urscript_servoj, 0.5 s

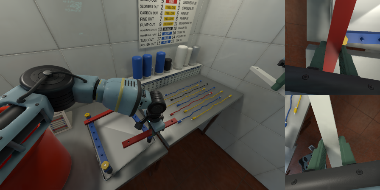R joints 136 68 -90 78 -86 114 28, 470 -528 406, 0 0 -100, -30 -95 0, 25. L joints 121 2 -111 90 98 -69 21, 437 -51 152, 1 -1 -100, 90 44 0, 25. Torso joints 441. Base. Head 0 40. Camera 175 0 614, 77 0 -64, 0 -100 0
servoj([2.3785, 1.1876, -1.5656, 1.3588, -1.5016, 1.9851, 0.4906]) # right
rq_move(196) # right
servoj([2.1047, 0.0383, -1.9360, 1.5738, 1.7164, -1.2061, 0.3640]) # left
rq_move(196) # left
set_torso([0.441])
set_base([0.000, 0.000, 0.0000])
set_head([0.0017, 0.6958])

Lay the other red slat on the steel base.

servoj([2.3761, 1.1866, -1.5668, 1.3498, -1.5028, 1.9826, 0.4825]) # right
rq_move(215) # right
servoj([2.1024, 0.0319, -1.9350, 1.5631, 1.7205, -1.2106, 0.3592]) # left
rq_move(219) # left
set_base([-0.012, 0.047, 0.1172])
set_head([0.0018, 0.6969])
